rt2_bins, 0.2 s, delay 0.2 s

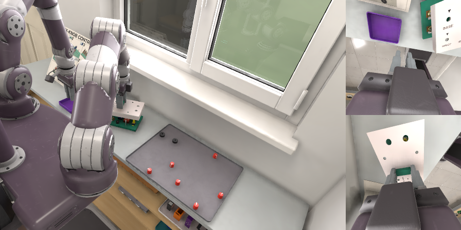R 444 120 856, 0 -1 -100, -87 -49 0, 39. L 311 300 861, 0 0 -100, 0 -100 0, 18. Base. Camera -137 -519 1507, 66 41 -63, 60 -79 13

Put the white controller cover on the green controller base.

0 128 128 120 128 128 127 175 128 128 128 128 128 128 205 128 128 128
